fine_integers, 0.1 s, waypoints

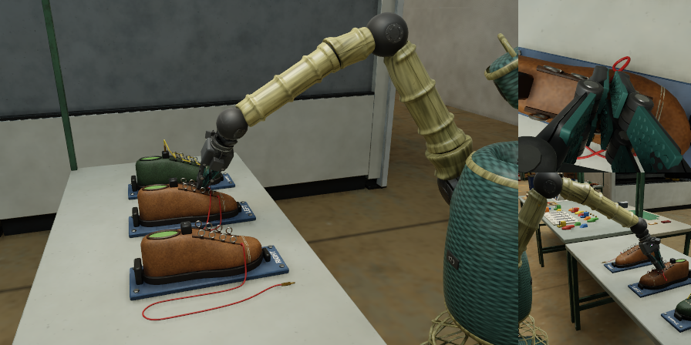R 861 -272 943, 41 -36 -84, -91 -20 -36, 5. Camera 767 969 1426, -6 -94 -35, -100 7 -1
86144,-27159,94325,-22633,19880,-8877,540

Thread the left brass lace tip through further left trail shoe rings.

86189,-26714,94294,-22720,19841,-8660,1540
